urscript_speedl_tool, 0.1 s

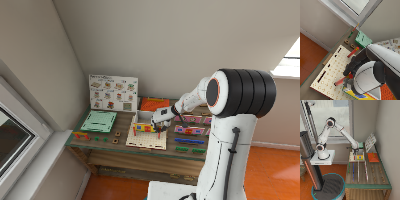R 65 740 475, -2 100 1, -99 -2 10, 4, tips 22 50 176, 34 75 177, 8 75 178, -14 61 79, -31 60 72. Base. Camera 1615, 0 70 72, 100 0 0

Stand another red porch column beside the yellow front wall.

speedl(in_tool([-0.003, -0.004, 0.017, 0.00, 0.00, 0.00]), a=5)
rq_move(255)
set_thumb([0.000, 0.000, 0.000])
set_index([0.000, 0.000, 0.000])
set_middle([0.000, 0.000, 0.000])
set_ring([0.000, 0.000, 0.000])
set_little([0.000, 0.000, 0.000])
set_base([0.000, 0.000, 0.00])
